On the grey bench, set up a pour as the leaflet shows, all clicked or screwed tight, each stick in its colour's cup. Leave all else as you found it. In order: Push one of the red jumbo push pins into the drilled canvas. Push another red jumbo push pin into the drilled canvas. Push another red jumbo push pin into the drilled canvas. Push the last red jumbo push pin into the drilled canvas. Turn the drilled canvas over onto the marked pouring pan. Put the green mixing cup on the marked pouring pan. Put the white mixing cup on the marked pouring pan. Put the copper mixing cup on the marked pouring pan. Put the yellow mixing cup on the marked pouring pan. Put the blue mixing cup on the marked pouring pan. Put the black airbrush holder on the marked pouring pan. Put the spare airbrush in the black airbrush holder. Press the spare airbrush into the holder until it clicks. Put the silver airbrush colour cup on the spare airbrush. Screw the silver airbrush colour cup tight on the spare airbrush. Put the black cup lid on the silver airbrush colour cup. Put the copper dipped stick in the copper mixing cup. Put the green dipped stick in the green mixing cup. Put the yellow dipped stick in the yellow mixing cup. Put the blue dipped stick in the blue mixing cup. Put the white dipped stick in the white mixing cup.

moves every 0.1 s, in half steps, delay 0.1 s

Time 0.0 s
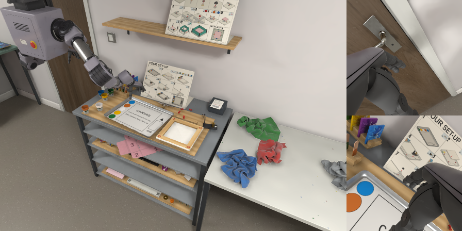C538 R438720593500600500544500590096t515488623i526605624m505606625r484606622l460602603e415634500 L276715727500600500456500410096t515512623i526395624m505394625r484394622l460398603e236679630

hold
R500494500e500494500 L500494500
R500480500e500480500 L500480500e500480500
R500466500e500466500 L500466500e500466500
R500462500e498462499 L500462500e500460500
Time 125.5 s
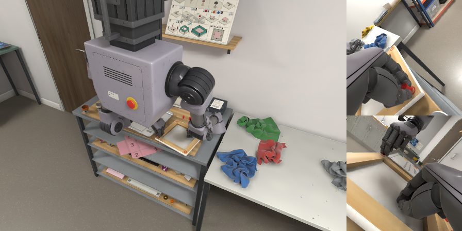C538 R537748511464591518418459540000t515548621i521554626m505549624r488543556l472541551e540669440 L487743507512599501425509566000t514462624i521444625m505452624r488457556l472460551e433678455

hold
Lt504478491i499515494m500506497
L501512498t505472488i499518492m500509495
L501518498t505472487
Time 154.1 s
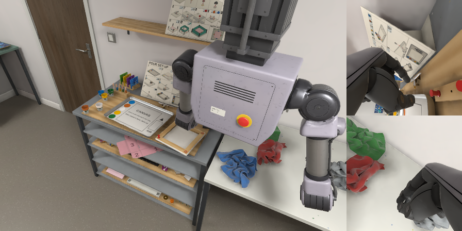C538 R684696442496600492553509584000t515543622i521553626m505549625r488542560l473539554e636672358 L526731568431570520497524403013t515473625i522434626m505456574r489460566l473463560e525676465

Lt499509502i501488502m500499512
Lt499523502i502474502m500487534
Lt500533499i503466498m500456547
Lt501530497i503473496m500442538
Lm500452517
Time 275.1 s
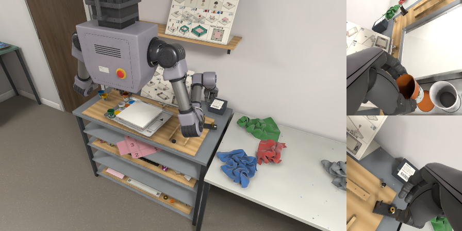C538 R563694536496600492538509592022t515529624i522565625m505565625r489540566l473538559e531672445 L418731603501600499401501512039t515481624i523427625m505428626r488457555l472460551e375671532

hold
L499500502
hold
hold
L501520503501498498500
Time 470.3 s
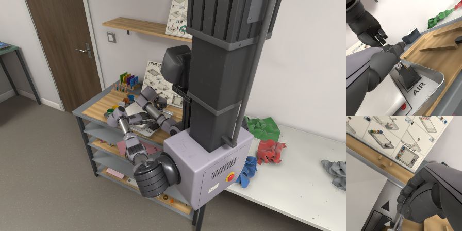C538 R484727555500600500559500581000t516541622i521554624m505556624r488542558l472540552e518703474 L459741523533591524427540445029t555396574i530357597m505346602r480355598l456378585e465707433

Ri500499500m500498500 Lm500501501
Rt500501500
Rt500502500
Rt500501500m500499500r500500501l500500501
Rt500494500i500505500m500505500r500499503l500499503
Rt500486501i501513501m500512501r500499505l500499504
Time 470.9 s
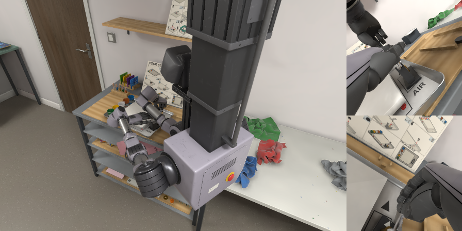C538 R484727555500600500559500581000t516542623i521554625m505555625r488542557l472540552e518703474 L459741523533591524427540445029t555396574i530357597m505347602r480355598l456378585e465707433

Rt500482502i501516501m500514501r500499506l500499505
Rt499487501r500499506l500499504
Rm500505500l500499504
hold
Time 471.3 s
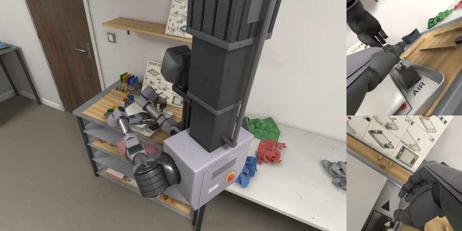C538 R484727555500600500559500581028t515526625i522569626m505568626r489540564l473539557e518703474 L459741523533591524427540445029t555396574i530357597m505347602r480355598l456378585e465707433

Rt500499500r500500501
hold
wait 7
R503500499
R508500493
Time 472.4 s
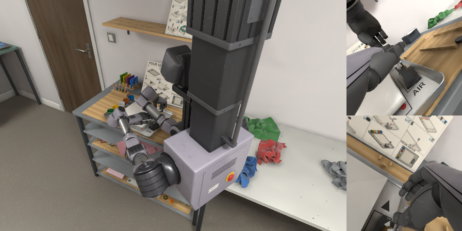C538 R484727555500600500559500581032t515523624i523570626m505570625r489540566l473538560e518703474 L459741523533591524427540445029t555396574i530357597m505347602r480355598l456378585e465707433

R514500489
R515500488
R515500488
R515500488
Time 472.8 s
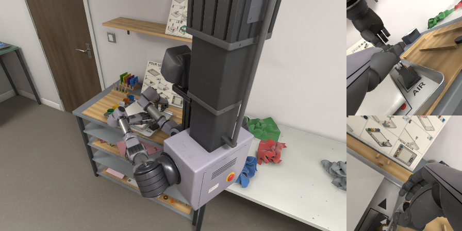C538 R487727552500600500559500581032t515523624i523570626m505570625r489540566l473538560e519707471 L459741523533591524427540445029t555396574i530357597m505347602r480355598l456378585e465707433

R512500490500494500500
R507500495500484500500
R501500498500474500500
R500500500500468500500
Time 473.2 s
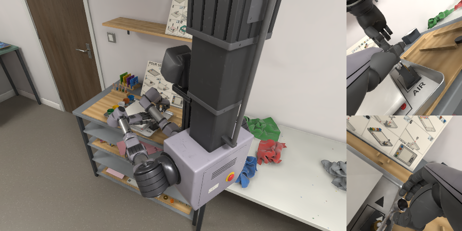C538 R489727551500600500553500585032t515523624i523570626m505570625r489540566l473538560e520710470 L459741523533591524427540445029t555396574i530357597m505347602r480355598l456378585e465707433

R500500500500466500500
R500500500500466500500
R500500500500472500500
hold
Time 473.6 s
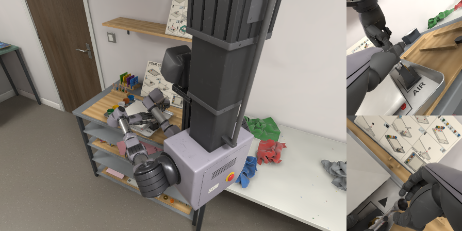C538 R489727551500600500531500595032t515523624i523570626m505570625r489540566l473538560e522714467 L459741523533591524427540445029t555396574i530357597m505347602r480355598l456378585e465707433

R500500500500496500500
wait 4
R499500502
hold
hold
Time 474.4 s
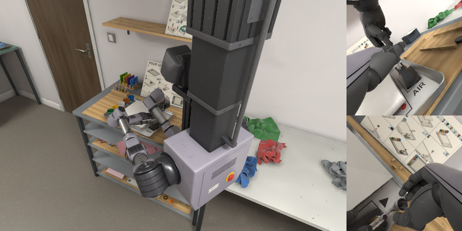C538 R489727551500600500528500596032t515523624i523570626m505570625r489540566l473538560e523715467 L459741523533591524427540445029t555396574i530357597m505347602r480355598l456379585e465707433

hold
Rt500503500i500496500m500497500
R498500499t500505500i499494500m500495500
Rt500505500i499494500m500495500
Rt500504500i499494500m500495500
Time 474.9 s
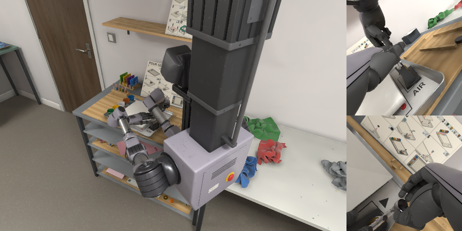C538 R489727551500600500528500596025t515526624i522566626m505567625r489540566l473538560e523715467 L459741523533591524427540445029t555396574i530357597m505347602r480355598l456378585e465707433

Rt500504500i499494500m500495500
Rt500499500i499493500m500495500
Ri499493500m500495500
Ri500498499m500495500
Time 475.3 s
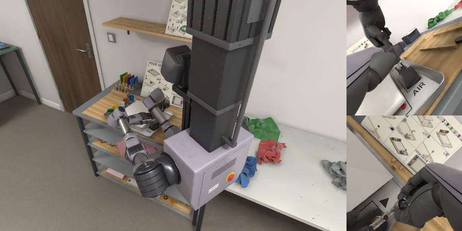C538 R489727551500600500528500596019t515527625i522560626m505561626r489540566l473538560e523714467 L459741523533591524427540445029t555396574i530357597m505347602r480355598l456378585e465707433

R501500498t501508499i500494498m500497499
Rt502522494i499489496m500493496r500500498l500500498
Rt504533487i499483493m500488492r500500497
Rt502526490i499485494m500489494l500500497
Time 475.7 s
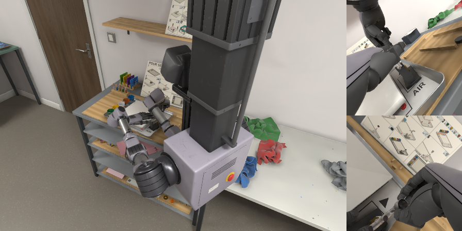C538 R489727551500600500528500596014t515530624i521559626m505559625r489540564l473538558e523715467 L459741523533591524427540445029t555396574i530357597m505347602r480355598l456378585e465707433

R500500500501498498500i499484494r500500497
R496498503501492498500t502526490i499483493m500488494r500500497l500500498
R493498505500488500500l500500498
R493498510500484500500t503530488i498481492m500486493r500500497l500500498
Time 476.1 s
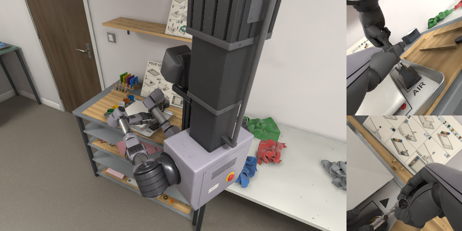C538 R488728551501600500525500597014t515530624i521559626m505559625r489540561l473538556e523715467 L459741523533591524427540445029t555396574i530357597m505347602r480355598l456378585e465707433

R492498512500484500500t503533486i498480492m500485493l500500498
R491498509500484500500r500501497l500501498
R491498509500484500500l500501498
R491498509500484500500m500485492r500501498l500501498
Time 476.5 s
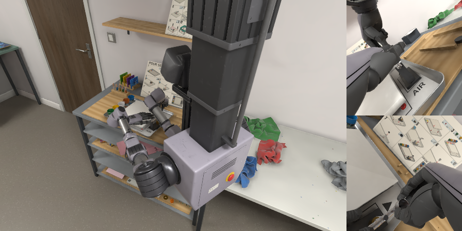C538 R486728553501600500512500599014t515530624i521558626m505559625r488541558l473539553e523714468 L459741523533591524427540445029t555396574i530357597m505347602r480355598l456378585e465707433

R494498508499484502500
R495498506
R498498504500496500500t503533485r500501499l500501499
hold
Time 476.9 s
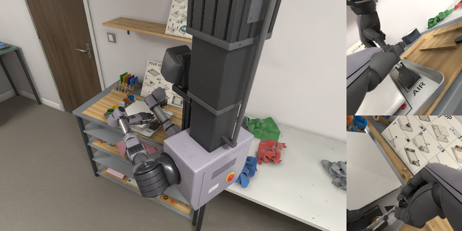C538 R485728554500600500505500600014t515530624i521558626m505559625r488541557l472539552e524714469 L459742523533591524427540445029t555396574i530357597m505347602r480355598l456378585e465707433

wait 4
R502496501
hold
hold
hold
L501520498
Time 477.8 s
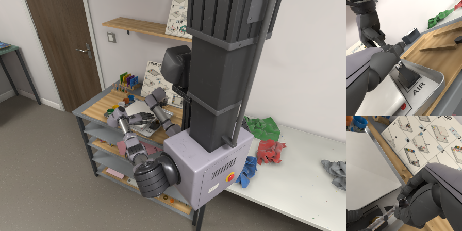C538 R485727554501600500505500600013t515530624i521558626m505559625r488542556l472540551e524714469 L459742523533591524427540445029t555396574i530357597m505347602r480355598l456378585e465707433

L500540496
L501544494
L501534498
L500520500
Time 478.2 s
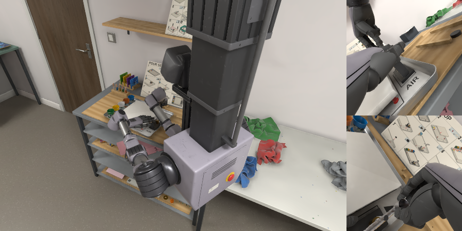C538 R485727554501600500505500600013t515530624i521558626m505559625r488542556l472540551e524714469 L459748522533591524427541445029t555396574i530357597m505347602r480355598l456378585e465708432

hold
Lm500501502
Lm500502502
Lm500502502
L500506500
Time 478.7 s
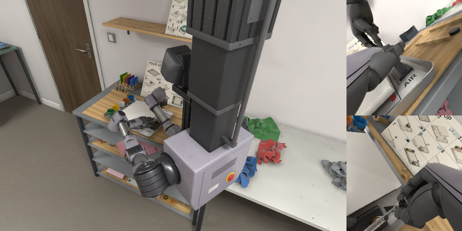C538 R485727554501600500505500600013t515530624i521558626m505559625r488542556l472540551e524714469 L459750522533591524427541445030t555396574i530357597m505344599r480355598l456378585e465708432

L500510500m500504504
L500510500
L500510500m500505506
L500510500m500507508
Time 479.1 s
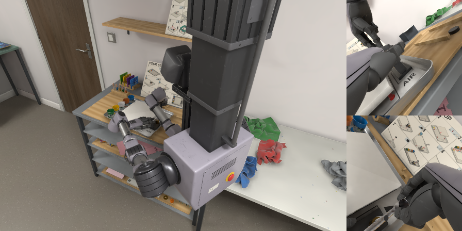C538 R485727554501600500505500600013t515530624i521558626m505559625r488542556l472540551e524714469 L459751522533591525427541446031t555396574i530357597m505343597r480355598l456378585e465708432

L500510500m500508509
Lm500509511
Lm500510512
Lm500510513
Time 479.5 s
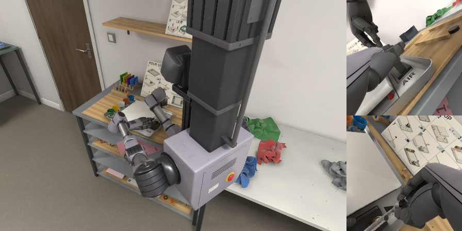C538 R485727554501600500505500600013t515530624i521558626m505559625r488542556l472540551e524714469 L459751522534591526427542446032t555396574i530357597m505342596r480355598l456378585e464708432

Lm500511513
R500498500500502500500t503536483i498479490m500484491r500501500 L501508498m500510512
R500498500500512500500t503538482i498477490m500483491 L501510498m500513514
R500496500500524500500i498477489m500482490 L501514498m500513514
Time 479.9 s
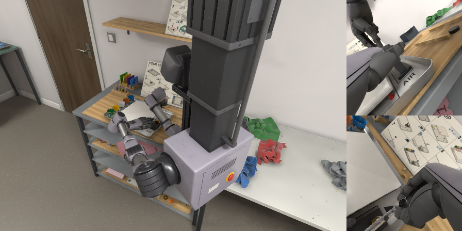C538 R485728555501600500508500600013t514531624i521558626m505559625r488543556l472540551e524714469 L459751522534590526427543446032t555396574i530357597m505342596r480355598l456378585e464708432

R500496500500530500500t504538481 Lm500514515
R500496500500530500500 Lm500513515
R501496498500518500500 L501514498m500514515
Rt508538481i498479490 Lm500515516
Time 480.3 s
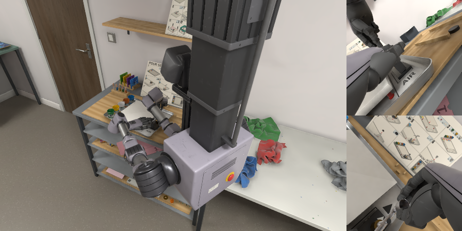C538 R485727555501600500527499596013t511531624i521557625m505560625r488543556l472540551e522711470 L459752523534590526427543447032t555396574i530357597m505341595r480355598l456378585e464708432

hold
L501514498m500516518
Rt508532486i499482492m500484492l500501499 Lm500520520
Rt507528489i499484493m500486493 Lm500518519
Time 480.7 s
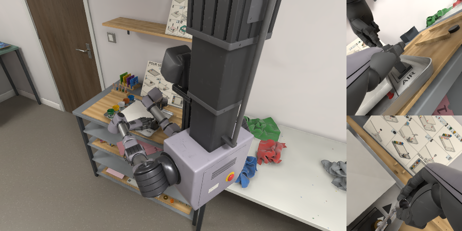C538 R485727554501600500527499596013t512531624i521557626m505560625r488543556l472540551e522711470 L459752523535590527428544447032t555396574i530357597m505341595r480355598l456378585e464707432

R500498500500502500500 Lm500521521
R502498501500512500500t507530488i499483493
R502496501500522500500t508534485i498481491m500484491 L500516496m500521521
R500496500500518500500t509537482i498479490m500482490 L500516496m500522521
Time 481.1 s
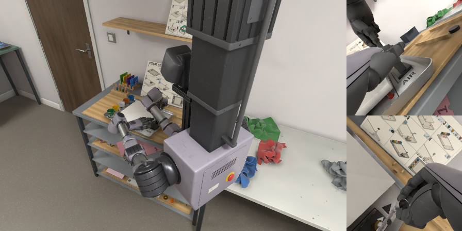C538 R485728555501600500534499594013t512530624i521557625m505560625r488543556l472541550e521710470 L459752523535590527428544447032t555396574i530357597m505342596r480355598l456378585e463707432

Rt510539481m500481490
Lm500523522
Rt511539481 Lm500524522
R500496500498502499500 Lm500525523
R501496498498512499500
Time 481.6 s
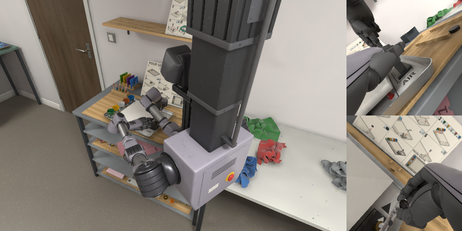C538 R485728555501600501537499593013t511531624i521557625m505560625r488543556l472541550e521710470 L459752523535590527428544447031t555396574i530357597m505342596r480355598l456378585e463707432

R503496499500522500500 Lm500526523
R500496500500518500500 Lm500526524
R500496500500508500500t513539481 Lm500527524
hold
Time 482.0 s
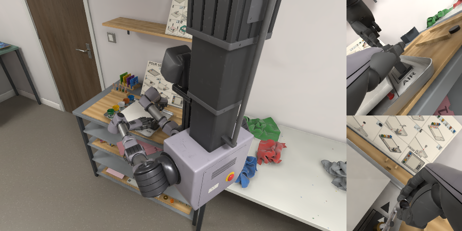C538 R485728555501600500546499589012t510531624i521556625m505560625r488543556l472541550e520708472 L459752523535589527428545447031t555396574i530357597m505343597r480355598l456378585e463707432

Lm500529525
R500496500500502500500t514540480
R500496500500512500500 Lm500530525
R500496500500522500500 Lm500531525
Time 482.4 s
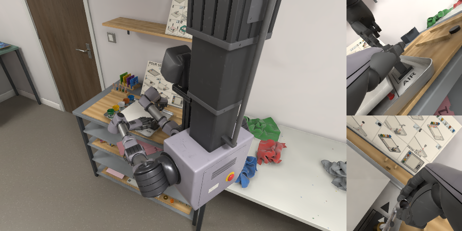C538 R486728555501600500547499588013t511530624i521556625m505560625r488543556l472541550e520707472 L459752523536589528428545447031t555396574i530357597m505343598r480355598l456378585e463707432

R500496500500518500500
L498518495m500530525
L498518495
Rt514540479
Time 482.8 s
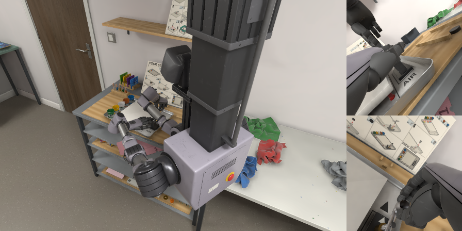C538 R486728555501600500555499584012t511530624i521555625m505560625r488543556l472541550e519705473 L459751523536589528428545447030t555396574i530357597m505344599r480355598l456378585e463707432

Rt512531487i499486494m500485493
Rt504511497i500495498m500495498 L498518495
Rt500499500i500501500m500500499 L498516495
Rm500501500 Lm500530524
Rt501500500i500501500
R501500498t501501500i500501500m500501500
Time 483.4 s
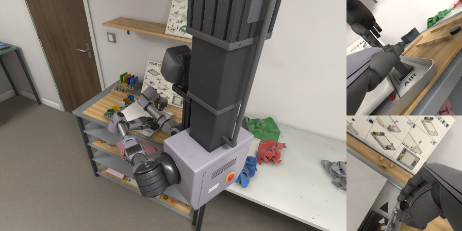C538 R486727555501600501555499584018t511527624i521557625m505562625r488543556l472541550e519705473 L459751523535589528428545447030t555396574i530357597m505345600r480355598l456378585e463707432

Rt501499500i500503500m500502500
Rt502496499i501509499m500507499r500499503l500499503 L499518493
Rt504494500i501512500m500508500r500498506l501497505
Rt504496500i501509500m500506500r500497507l501498506 Lm500529523
